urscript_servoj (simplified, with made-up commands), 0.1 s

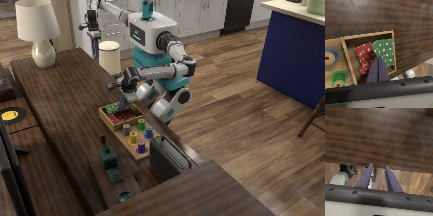R joints 123 56 -109 127 110 -86 68, 346 -214 853, 0 1 -100, 0 -100 -1, 40. L joints 95 74 -89 76 117 -94 6, 457 425 835, 2 -45 -89, 3 -89 45, 2. Torso joints 200. Base. Camera 955 1580 1659, -45 -70 -55, -85 52 3
right: servoj([2.1445, 0.9731, -1.8957, 2.2158, 1.9156, -1.5030, 1.1794])
right: rq_move(176)
left: servoj([1.6539, 1.2935, -1.5450, 1.3309, 2.0397, -1.6344, 0.1130])
left: rq_move(251)
set_torso([0.200])
set_base([0.000, 0.000, 0.0000])

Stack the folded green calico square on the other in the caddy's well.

left: servoj([1.6138, 1.2934, -1.5414, 1.2232, 2.0749, -1.6495, 0.0031])
left: rq_move(252)
set_base([0.000, 0.000, 0.0002])
